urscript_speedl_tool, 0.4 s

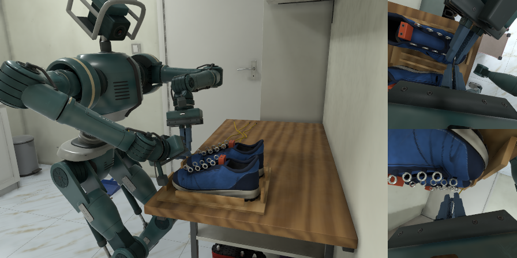R -36 323 871, 50 40 77, -81 53 25, 10. L -32 311 902, 4 93 -37, -96 13 24, 4. Base. Camera 435, -1 27 96, 100 3 0

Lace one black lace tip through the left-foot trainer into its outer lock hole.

speedl(in_tool([0.011, 0.002, -0.019, -0.14, 0.32, 0.14]), a=5) # right
rq_move(201) # right
speedl(in_tool([0.005, -0.002, 0.013, 0.01, 0.06, 0.05]), a=5) # left
rq_move(254) # left
set_base([0.000, 0.000, 0.000])
